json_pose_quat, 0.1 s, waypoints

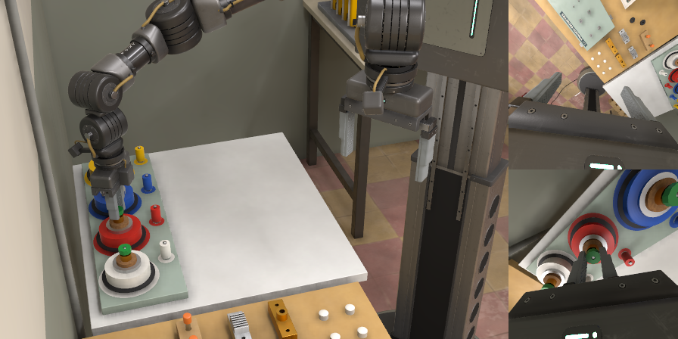R 580 -492 100, 0 0 -100, -91 -41 0, 24. L 603 141 468, 0 0 -100, 0 -100 0, 110. Base. Camera 1431 542 1041, -66 -51 -54, -60 80 -3
{"right": {"position": [0.580, -0.492, 0.100], "rotation": [0.002, 0.840, -0.542, -0.001], "gripper": 0.024}, "left": {"position": [0.603, 0.141, 0.468], "rotation": [0.000, -1.000, 0.000, 0.000], "gripper": 0.110}, "base": [0.000, 0.000, 0.000]}

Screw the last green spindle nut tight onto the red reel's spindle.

{"right": {"position": [0.580, -0.492, 0.101], "rotation": [0.001, 0.614, -0.789, -0.002], "gripper": 0.012}, "left": {"position": [0.603, 0.142, 0.468]}}
